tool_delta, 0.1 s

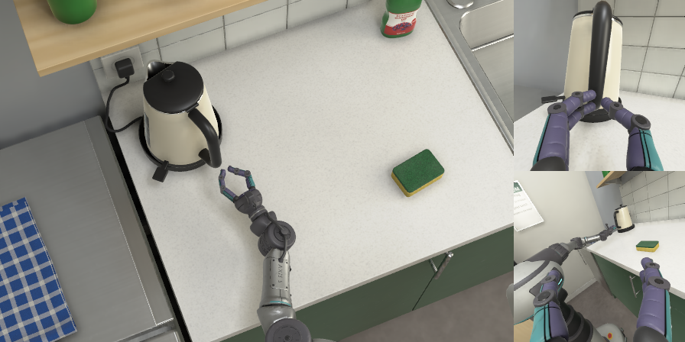R 660 1468 476, -99 7 12, 13 29 95, 83, tips 0 -50 96, 8 49 97, -8 49 97. L -72 1579 695, -57 -9 82, 82 0 57, 5, tips 0 7 94, 8 -9 95, -8 -8 96. Camera 2589, -1 91 40, 100 1 0

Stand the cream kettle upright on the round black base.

R500500500 L500500500500499500502t500504502i500499502m500498502
